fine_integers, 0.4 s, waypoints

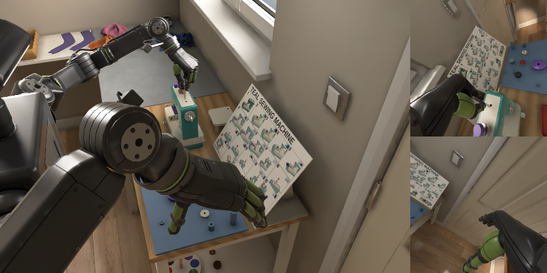R 360 -334 511, 0 0 -100, 100 0 0, 96, tips 15 -12 123, 21 106 124, 4 106 125, -13 107 122, -28 104 102. L 502 409 268, -1 1 -100, -71 71 1, 0, tips 16 -37 124, 17 -53 126, 7 -45 63, -10 -43 56, -22 -42 51. Base. Camera 261 -632 930, 22 73 -64, 96 -30 -1
36030,-33435,51065,-22219,-22188,6,9600,1497,-1194,12310,2111,10563,12425,395,10619,12531,-1254,10667,12163,-2815,10435,10223,50207,40912,26790,12048,-28988,-208,0,1612,-3690,12422,1662,-5272,12589,669,-4474,6309,-978,-4273,5586,-2186,-4168,5056,0,0,0

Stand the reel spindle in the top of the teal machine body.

36037,-33438,51064,-22219,-22187,-11,9600,1493,-1192,12310,2113,10562,12425,393,10618,12531,-1256,10666,12164,-2816,10434,10224,50166,40789,26689,12005,-28890,95,0,1810,-4708,12113,1861,-4192,12208,671,-4481,6308,-989,-4296,5580,-2150,-4171,5047,-2,-3,0
